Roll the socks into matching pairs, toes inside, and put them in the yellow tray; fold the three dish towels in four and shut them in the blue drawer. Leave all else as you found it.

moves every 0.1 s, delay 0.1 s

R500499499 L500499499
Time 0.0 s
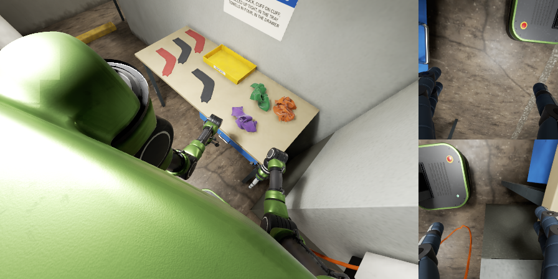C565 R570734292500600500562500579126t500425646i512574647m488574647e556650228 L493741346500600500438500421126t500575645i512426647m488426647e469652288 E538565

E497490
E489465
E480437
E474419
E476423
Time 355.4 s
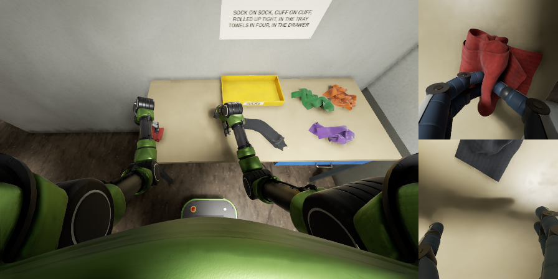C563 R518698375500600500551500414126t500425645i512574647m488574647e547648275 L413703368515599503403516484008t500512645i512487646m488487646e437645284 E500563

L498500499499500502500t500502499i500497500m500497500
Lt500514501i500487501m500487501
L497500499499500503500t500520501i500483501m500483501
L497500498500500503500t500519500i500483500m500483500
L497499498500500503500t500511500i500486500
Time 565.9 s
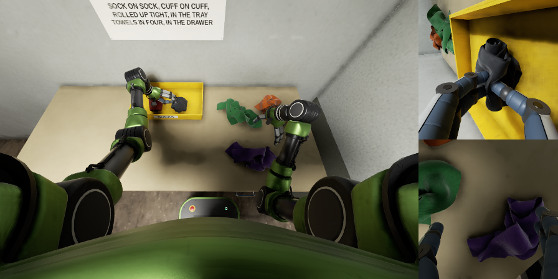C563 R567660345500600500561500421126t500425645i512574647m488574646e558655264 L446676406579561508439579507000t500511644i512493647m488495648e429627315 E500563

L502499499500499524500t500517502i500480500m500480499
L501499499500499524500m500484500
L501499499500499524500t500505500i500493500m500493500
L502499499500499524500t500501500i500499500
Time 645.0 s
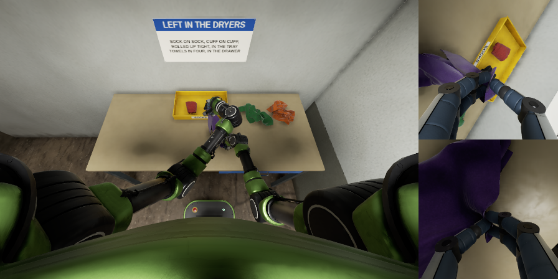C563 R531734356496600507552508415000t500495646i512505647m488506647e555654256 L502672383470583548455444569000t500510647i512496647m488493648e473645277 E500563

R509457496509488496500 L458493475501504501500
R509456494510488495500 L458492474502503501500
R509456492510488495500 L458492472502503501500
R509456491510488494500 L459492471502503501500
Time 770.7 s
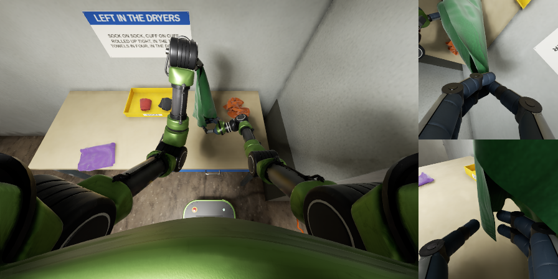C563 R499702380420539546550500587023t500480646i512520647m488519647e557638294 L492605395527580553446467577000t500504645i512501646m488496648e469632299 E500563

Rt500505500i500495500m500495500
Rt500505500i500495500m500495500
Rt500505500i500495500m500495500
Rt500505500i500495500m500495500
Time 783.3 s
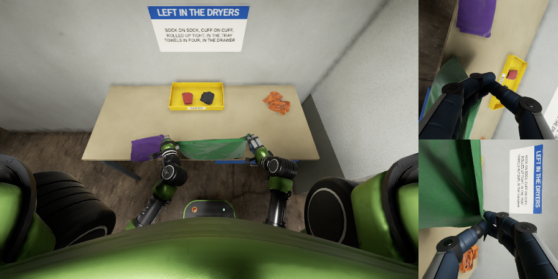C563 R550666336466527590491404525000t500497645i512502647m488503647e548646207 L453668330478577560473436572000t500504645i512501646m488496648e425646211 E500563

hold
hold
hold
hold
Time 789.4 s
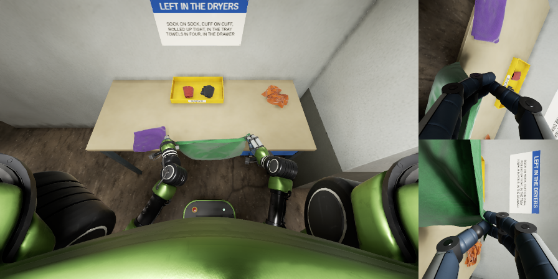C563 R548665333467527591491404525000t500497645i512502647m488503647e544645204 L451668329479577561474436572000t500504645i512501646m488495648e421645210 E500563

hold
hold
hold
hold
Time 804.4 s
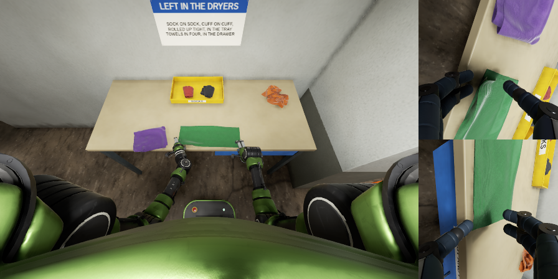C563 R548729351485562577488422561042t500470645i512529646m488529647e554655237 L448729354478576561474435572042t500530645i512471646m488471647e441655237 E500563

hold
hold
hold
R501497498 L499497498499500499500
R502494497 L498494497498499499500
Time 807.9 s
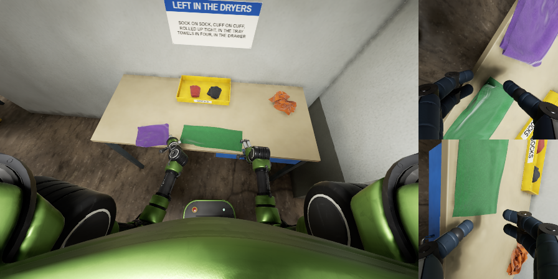C563 R553716350483562576486422561042t500470645i512529646m488529647e556654233 L445717350480590539460456580042t500530645i512471646m488471647e443654233 E500563

B516442572
B517438577
B517434581
B518432583
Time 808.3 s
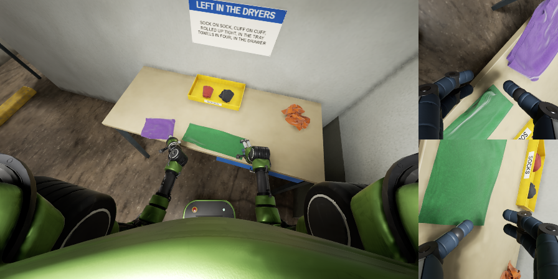C563 R553718349483562576486422561042t500470645i512529646m488529647e557655232 L444718348480590539459456580042t500530645i512471646m488471647e444655231 E500563

B519431585
B519431585
B519432584
B518435581
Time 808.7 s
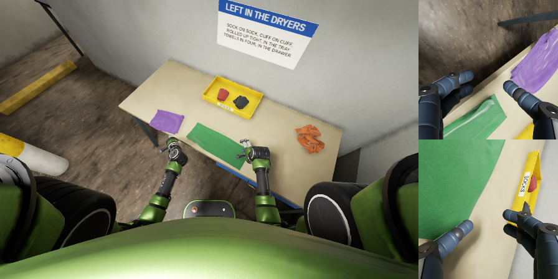C563 R553717351483562576486422561042t500470645i512529646m488529647e556654235 L444717351480590539459456580042t500530645i512471646m488471647e443654234 E500563

B517438577
B515442571
B513447564
B511454557
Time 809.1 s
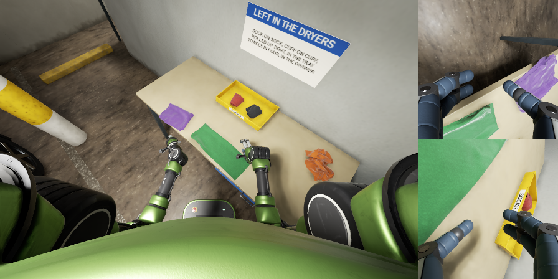C563 R552718350482562576486422561042t500470645i512529646m488529647e555655233 L443718349480590539459456580042t500530645i512471646m488471647e442655231 E500563

B510460549
B508468539
B505476529
B503485519
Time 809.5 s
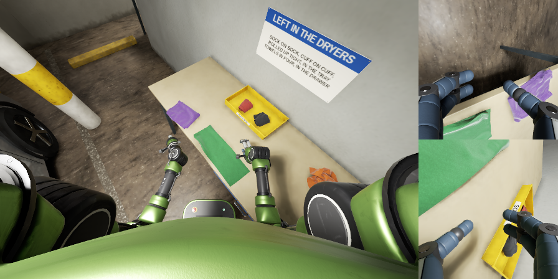C563 R547717352483562576487422561042t500470645i512529646m488529647e549654235 L438717352480590539460456581042t500530645i512471646m488471647e436654235 E500563

B501493509
hold
hold
hold
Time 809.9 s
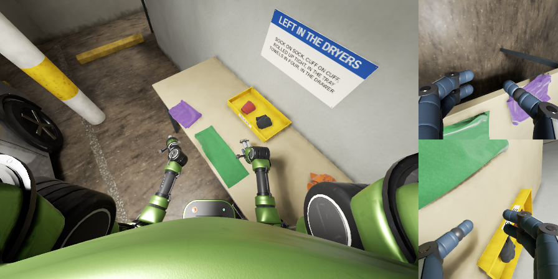C563 R552718348485562577488422561042t500470645i512529646m488529647e552655231 L443718351481590539461456581042t500530645i512471646m488471647e439655233 E500563

hold
hold
hold
hold
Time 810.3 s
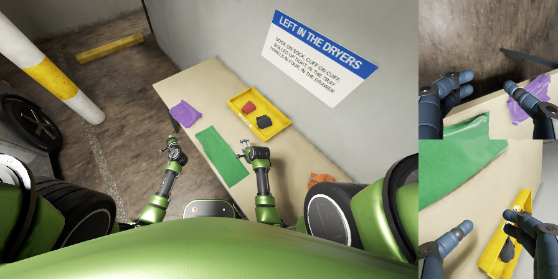C563 R555715355483562576486422561042t500470645i512529646m488529647e558652238 L446715355480590539460456580042t500530645i512471646m488471647e445652237 E500563

hold
hold
R502499499500503501500 L503500499
R506499499500506502500 L508501499500501499500
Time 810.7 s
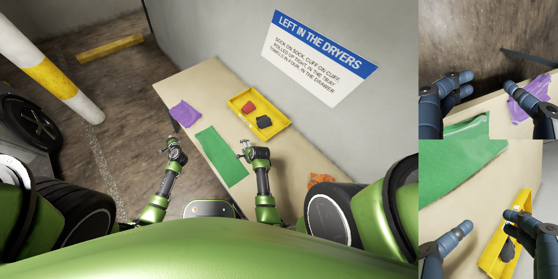C563 R553718349485562577488422561042t500470645i512529646m488529647e553655232 L444718351481590539461456581042t500530645i512471646m488471647e440655233 E500563

R510499499499511504500 L514501500499501498500
R513498499499514506500 L519502499
R516498498499518507500 L523503499498501498500
R518498498499520508500 L526503498498502497500
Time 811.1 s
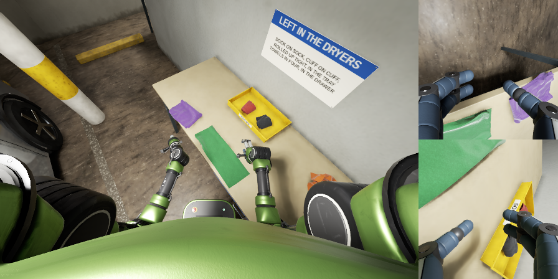C563 R555718349489562577496422562042t500470645i512529646m488529647e553655232 L448719351482590539461457582042t500530645i512471646m488471647e440655234 E500563

R519499496498521509500 L527503498498502497500
R519499496498521509500 L528503497498502497500
R519499495498521509500 L528504496498502497500
R519499494498521509500 L529504495498502497500
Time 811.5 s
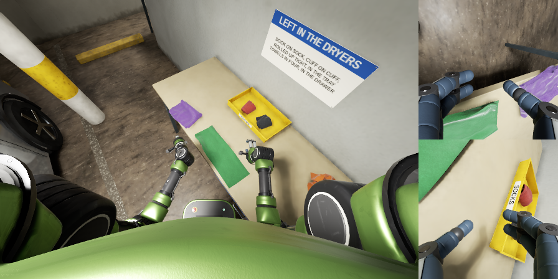C563 R561718348500563577516424562042t500470645i512529646m488529647e553655231 L456720351485592537462460583042t500530645i512471646m488471647e440656237 E500563

R519499494498521509500 L529504494498502497500
R518500493497521509500 L529504494497502497500
R518500492497521508500 L529504493497502497500
R517500491497521508500 L529504492497502497500
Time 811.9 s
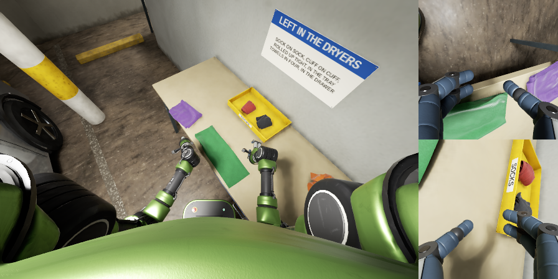C563 R567718346511566574537428558042t500470645i512529646m488529647e552655231 L465721349489593536462463585042t500530645i512471646m488471647e440656239 E500563

R517501490497521508500 L528504491497502497500
R516501490497521509500 L528503491497502498500
R515501489497521509500 L528503490497502498500
R515501489497521509500 L528503489497502498500
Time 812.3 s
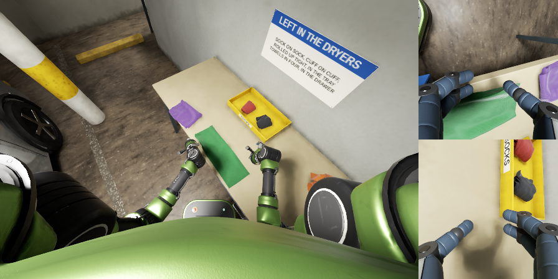C563 R573718344521570568556434550042t500470645i512529646m488529647e551655231 L474723347492594533463467587042t500530645i512471646m488471647e441656242 E500563

R514502488497521509500 L528503488497502498500
R513502487497521509500 L528503488497502498500
R512502486496521510500 L528503487497502498500
R511501486496521510500 L528503486497502498500
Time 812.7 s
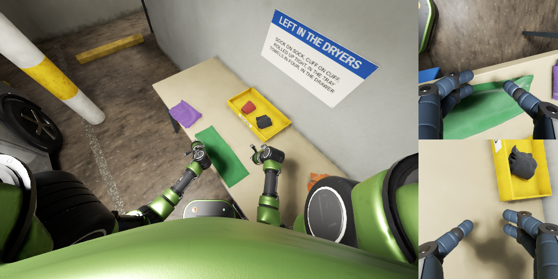C563 R578719340529574560572442538042t500470645i512529646m488529647e550655231 L482724344494595530464470588042t500530645i512471646m488471647e442656244 E500563

R510501485496521510500 L528503485497502498500
R510501485496521509500 L528503485497502498500
R509502485496520509500 L527503484497502498500
R509502485496520509500 L527502483497502498500
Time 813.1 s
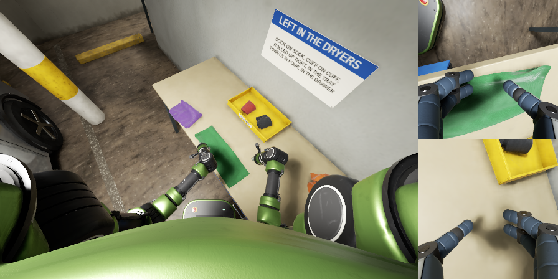C563 R581720336533580550585451522042t500470645i512529646m488529647e549655231 L491725340497596527466473590042t500530645i512471646m488471647e443656246 E500563

R507502485496520510500 L527502482496502498500
R506501484496520510500 L526502482496502499500
R505501484495520510500 L526502481496502499500
R504501484495520510500 L525502480497502499500
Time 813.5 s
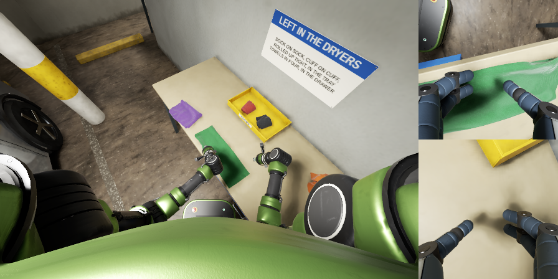C563 R584721331534586539592461505042t500470645i512529646m488529647e548655231 L500726334499597524467477592042t500530645i512471646m488471647e445656248 E500563

R503501484495520511500 L525502479497502499500
R502500485495520511500 L525502478497502499500
R501500484495520511500 L524502478496502500500
R500500484495520511500 L524502477496503500500
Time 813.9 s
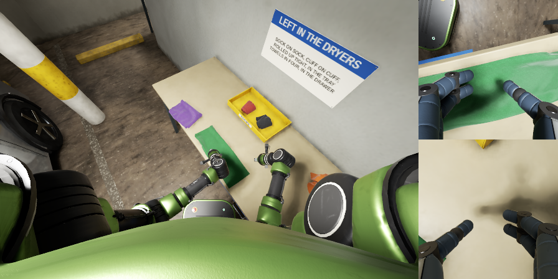C563 R585721326531591527595472487042t500470645i512529646m488529647e547655232 L508727328500598521469480593042t500530645i512471646m488471647e447656249 E500563

R499500484495520511500 L523502476496502500500
R498499485495519511500 L523502475496502499500
R497498485494519511500 L523501475496502500500
R496498486494519511500 L522501474496503500500
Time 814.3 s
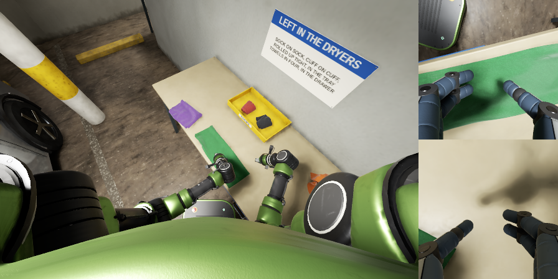C563 R585722322524596516593482468042t500470645i512529646m488529647e546655232 L515728321500599517471484594042t500530645i512471646m488471647e449656250 E500563

R496497486494519511500 L521501473
R495497487494519512500 L520501473497502500500
R494496487494519512500 L520501472497502500500
R493496487494519512500 L520501472496502501500
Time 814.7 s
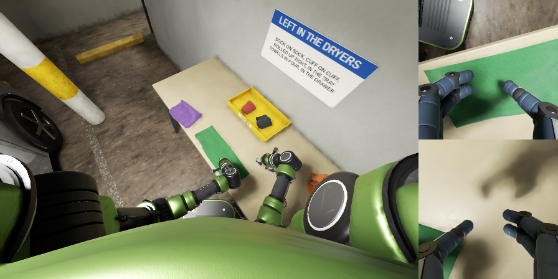C563 R583721317515599506586490450042t500470645i512529646m488529647e545655232 L522728313500599513473487596042t500530645i512471646m488471647e451656251 E500563

R493495487494519512500 L519501470496503501500
R493495488494518512500 L518500470496502501500
R493494488495517512500 L517500470496502501500
R493494490495516511500 L516499471497502501500
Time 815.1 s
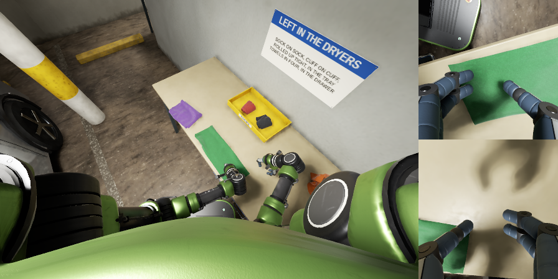C563 R581720313502600497575497434042t500470645i512529646m488529647e544655233 L528729305500600509476491597042t500530645i512471646m488471647e454656251 E500563

R494494491495514510500 L513500475497502501500
R494495493496511508500 L510500479
L506500487498501500500
L503499493
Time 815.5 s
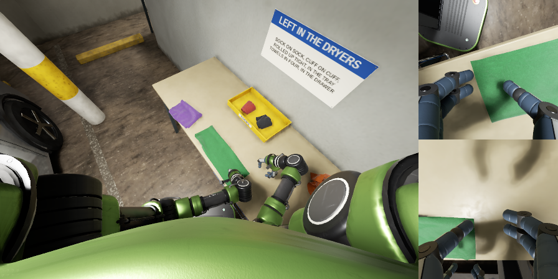C563 R579718311490599493564501423042t500470645i512529646m488529647e544655233 L532729297499600506478493597042t500530645i512471646m488471647e457655251 E500563

hold
hold
hold
L499502499
L499505499
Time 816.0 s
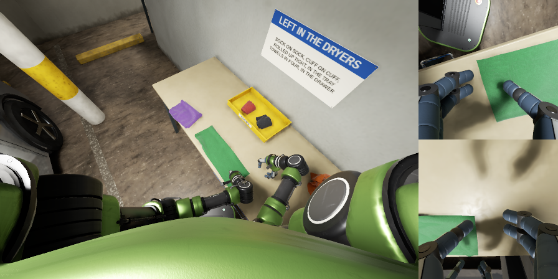C563 R578718310488599492562502421042t500470645i512529646m488529647e543655233 L533729295499600505478495597042t500530645i512471646m488471647e457655251 E500563

L498509498
L498512498499500500500
L497513498
L498514499
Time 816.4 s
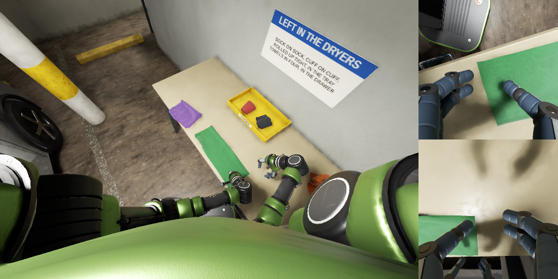C563 R578718310488599492562502422042t500470645i512529646m488529647e543655233 L533731295499600505478495598042t500530645i512471646m488471647e457655251 E500563

L498513499499500499500
L499512499499500499500
L499510499
L499509500
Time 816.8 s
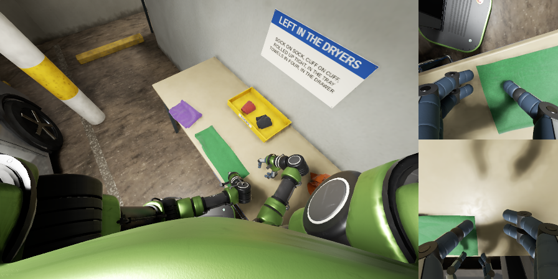C563 R578718310488599492562502422042t500470645i512529646m488529647e543655233 L533736295499600504478496598042t500530645i512471646m488471647e458655251 E500563

L499507500
L499505500499500500500
L499503499
hold
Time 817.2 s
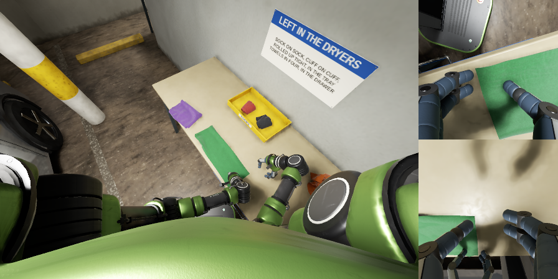C563 R578718310488599492562502422042t500470645i512529646m488529647e543655233 L533738295499600503478497598042t500530645i512471646m488471647e459655252 E500563

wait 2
L499500500501500500500t500495500i500505500m500505500
L499500501
Lt500495500m500505500
L499500502501500500500t500495500i500505500m500505500
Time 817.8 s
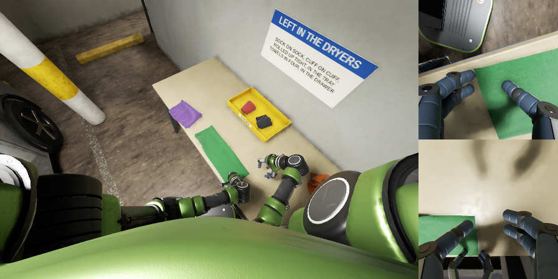C563 R578718310488599492562502422042t500470645i512529646m488529647e543655233 L533738295499600503478497598036t500527645i512474646m488474647e459655252 E500563

Lt500495500i500505500m500505500
L498500502502500500500t500495500m500505500
Lt500495500i500505500m500505500
L498500502t500495500i500505500m500505500
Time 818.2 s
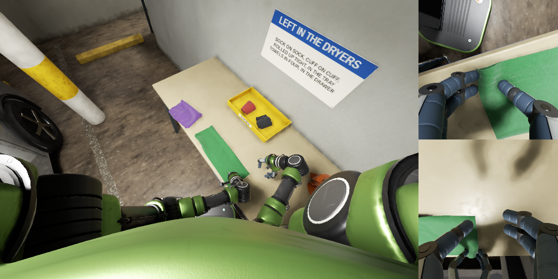C563 R578718310488599492562502422042t500470645i512529646m488529647e543655233 L533738296499600504478496598025t500522645i512479646m488479646e459655252 E500563

L499500502501500500500t500495500m500505500
L499500502t500495500i500505500m500505500
L499500501501500501500t500495500i500504500m500505500
L499500501502500501500t500495500i500505500m500505500
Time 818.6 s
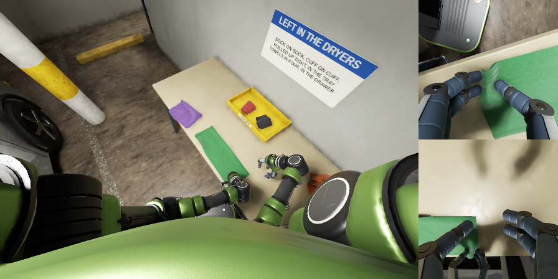C563 R578718310488599492562502422042t500470645i512529646m488529647e543655233 L533738296499600505478495597015t500517646i512484646m488485647e459655252 E500563

L499500501t500495500i500505500m500505500
L499500501t500494500i500505500m500505500
L498500502501500500500t500494500i500505500m500506500
Lt500494500i500505500m500506500
